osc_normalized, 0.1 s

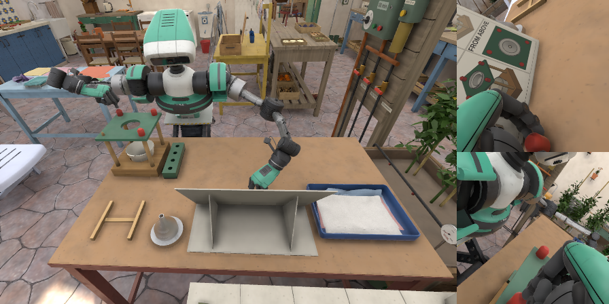R 299 -249 262, -14 28 -95, -15 94 30, 0, tips 21 44 80, 17 48 125, 6 44 75, -10 40 66, -22 38 59. L 602 369 27, 4 -2 -100, -47 88 -3, 16, tips 15 -30 124, 23 -60 125, 7 -62 125, -10 -41 57, -21 -41 52. Base. Camera 1163 283 696, -77 -3 -63, -2 100 -3

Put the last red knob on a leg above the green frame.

[0.000, 0.000, 0.000, 0.000, 0.000, 0.000, 1.00, 0.000, 0.000, 0.000, 0.000, 0.000, 0.000, 0.000, 0.000, 0.000, 0.000, 0.000, 0.000, 0.000, 0.000, 0.000, -0.009, -0.007, 0.088, 0.000, 0.000, 0.000, 0.97, 0.000, 0.000, 0.000, 0.000, 0.000, 0.000, 0.000, 0.000, 0.000, 0.000, 0.000, 0.000, -0.003, -0.008, -0.007, 0.000, 0.000, 0.000]
